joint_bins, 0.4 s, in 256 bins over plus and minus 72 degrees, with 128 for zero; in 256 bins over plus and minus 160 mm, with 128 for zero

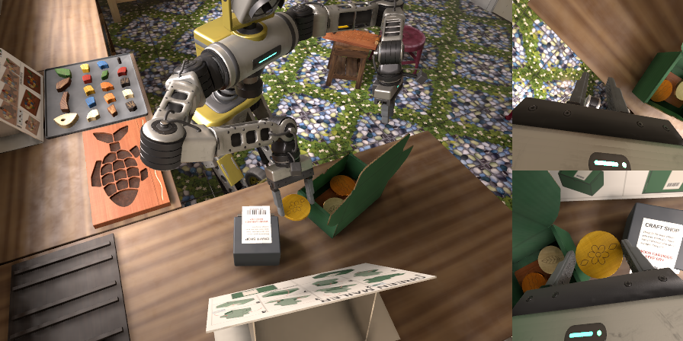R joints 110 52 -117 131 61 -80 104, 426 -220 118, 49 -19 -85, -35 -94 1, 79. L joints 94 56 -87 120 -99 90 -107, 429 219 152, 25 4 -97, 17 -99 0, 30. Torso joints 283. Base. Camera 703 -662 867, -44 46 -77, 72 70 0

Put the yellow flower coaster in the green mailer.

120 90 138 105 135 132 127 168 128 128 128 128 128 128 128 70 128 128 128 128
